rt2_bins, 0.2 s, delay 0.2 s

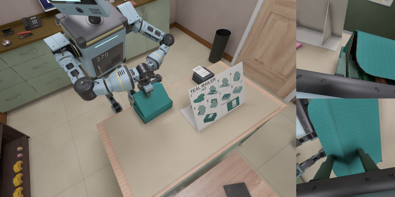R 484 3 174, -12 3 -99, 97 -19 -12, 62. L 506 128 114, 97 -16 -18, -16 -99 2, 2. Base. Camera 995 -343 917, -50 35 -79, 67 74 -10

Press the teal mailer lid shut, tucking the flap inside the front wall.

0 128 128 128 128 128 128 111 128 129 128 130 127 126 200 128 128 128
